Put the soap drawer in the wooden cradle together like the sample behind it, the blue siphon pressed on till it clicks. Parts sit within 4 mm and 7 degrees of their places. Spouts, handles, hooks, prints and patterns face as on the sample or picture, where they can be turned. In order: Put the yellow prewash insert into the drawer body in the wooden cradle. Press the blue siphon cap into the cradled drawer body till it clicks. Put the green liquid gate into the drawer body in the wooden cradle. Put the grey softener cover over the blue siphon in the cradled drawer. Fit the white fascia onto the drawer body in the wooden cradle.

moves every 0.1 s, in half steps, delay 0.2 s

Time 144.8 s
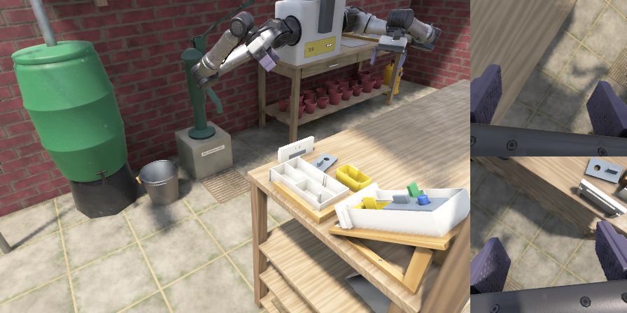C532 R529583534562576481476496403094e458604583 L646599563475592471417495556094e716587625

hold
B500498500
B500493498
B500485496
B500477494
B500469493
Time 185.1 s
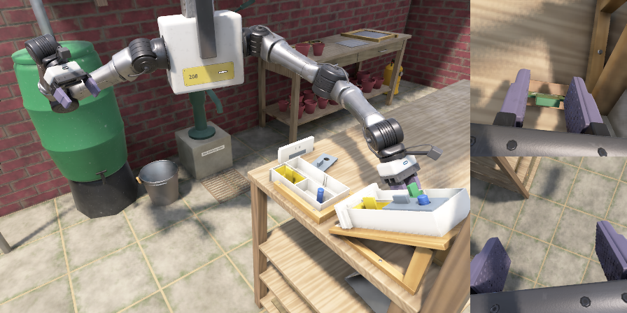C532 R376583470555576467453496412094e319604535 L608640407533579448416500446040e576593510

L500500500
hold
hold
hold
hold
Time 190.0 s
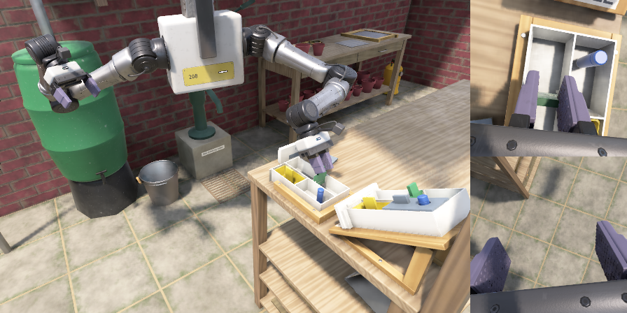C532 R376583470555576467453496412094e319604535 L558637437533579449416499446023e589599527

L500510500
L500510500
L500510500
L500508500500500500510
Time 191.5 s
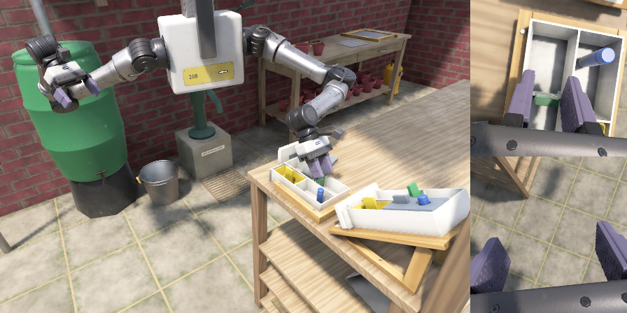C532 R376583470555576467453496412094e319604535 L558639437533580449416500446031e589601528

L517470560505486506500
L525504583506480506500
L528532592509478505500
L527542590509480505500
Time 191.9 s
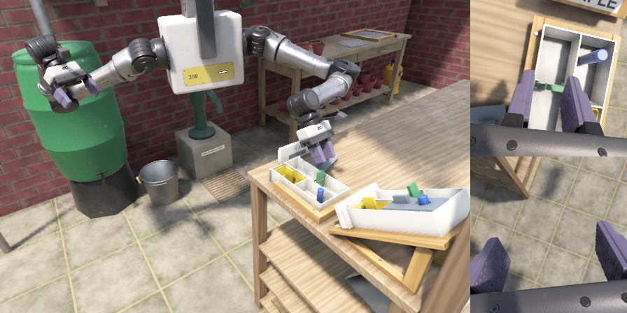C532 R376583470556576467453496412094e319604535 L559630443534581452419499441031e593596531

L522546578506482506500
L520546567505484506500
L514542544503488503500
L508536523504494501500
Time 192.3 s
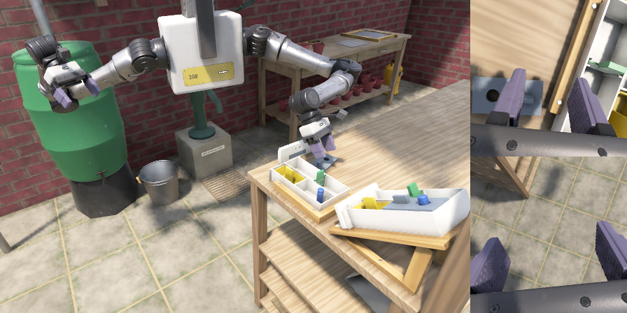C532 R376583470556576467453496412094e319604535 L565638463537585462429499429048e600599545

L502520507
hold
hold
hold
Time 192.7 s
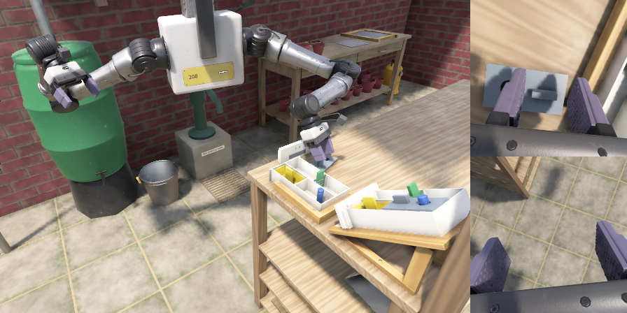C532 R376583470555576467453496412094e319604535 L567644468537586465432500426048e600601548

L500514500
L500528500500498500500
L499536502e496508499
L498532501
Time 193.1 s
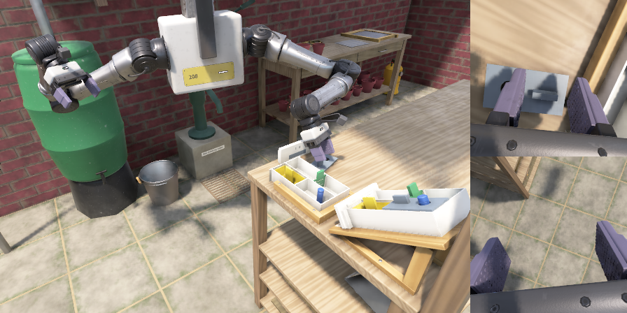C532 R376583470555576467453496412094e319604535 L567646468538586465432500426048e600602548

L500518500
L500508500
hold
L500500500500500500460
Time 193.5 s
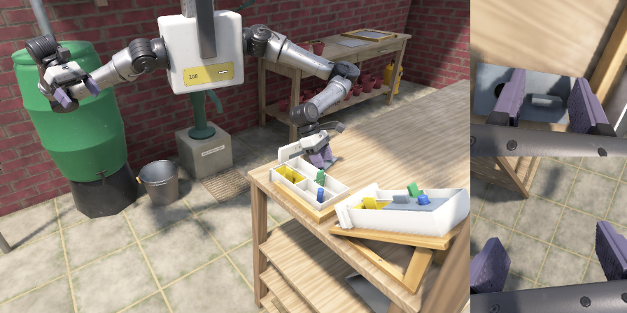C532 R376583470555576467453496412094e319604535 L567651468538586465433500426048e599603548

L500500500500500500460
L500500500500500500460
hold
L500500500500500500460
hold
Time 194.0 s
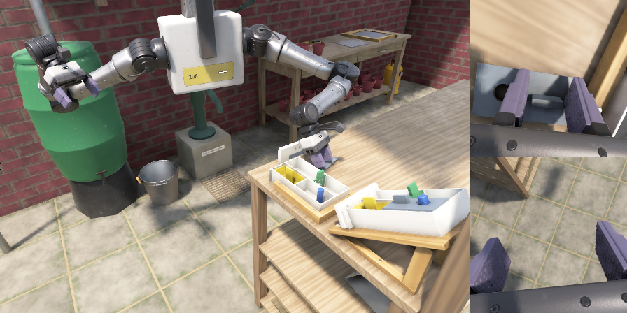C532 R376583470555576467453496412094e319604535 L567651468538586465433500426032e599603548

hold
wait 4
L500480500
L499458498
L499432496500504500500
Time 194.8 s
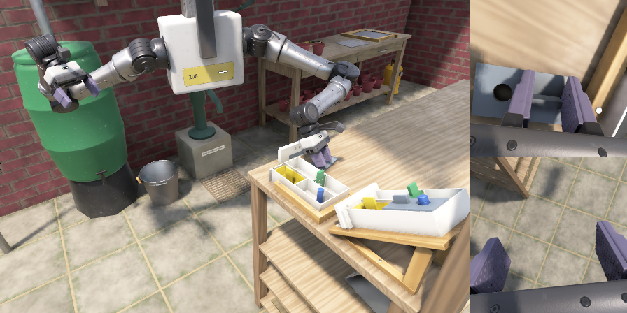C532 R376583470555576467453496412094e319604535 L567651468538586466433500426031e599603548

L498418493500508500500
L492414485500518500500
L488428478500526500500
L483454472501534498500
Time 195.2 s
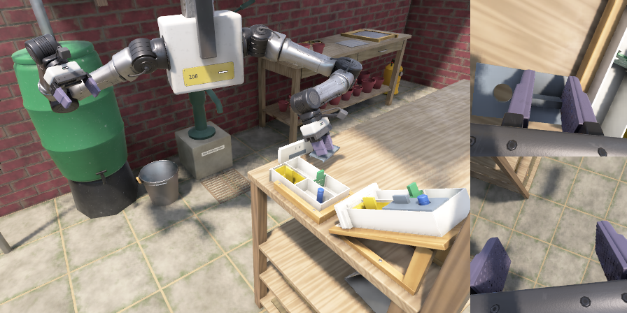C532 R376583470555576467453496412094e319604535 L566637467536586464430500429031e601599547

L482480469500538500500
L481496467500538500500
L483500468498538499500e500490494
L480502469500538500500
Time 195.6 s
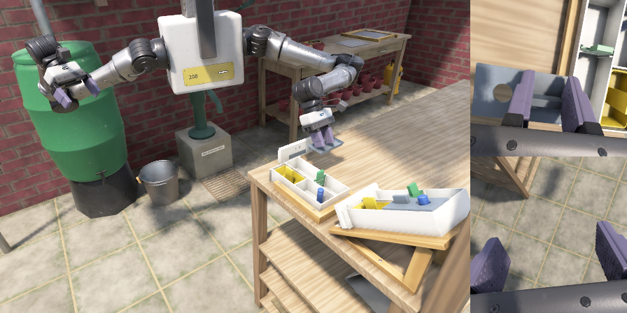C532 R376583470555576467453496412094e319604535 L562629460525586456413500451031e601594545

L480502469500540500500
L480500469500540500500
L482500469500538500500
L482500469499538502500
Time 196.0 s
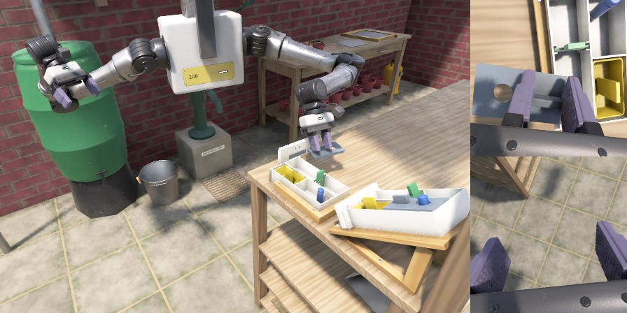C532 R376583470555576467453496412094e319604535 L559629454514586451404500473031e601593543

L480502469499538502500
L480500471500538500500
L479500473500538500500
L482500471498540499500
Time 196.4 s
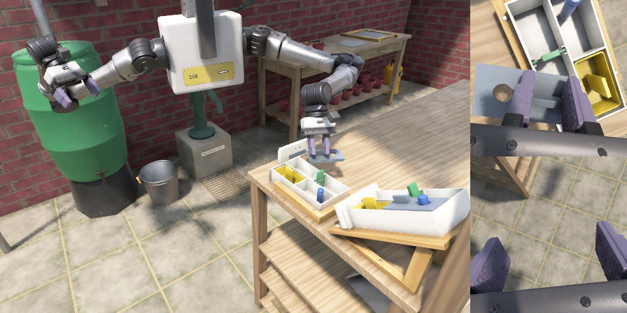C532 R376583470555576467453496412094e319604535 L554629447498586449400500504031e599592540

L482500471498540499500
L482500471500538500500
L482500471500538500500
L480502471500538500500
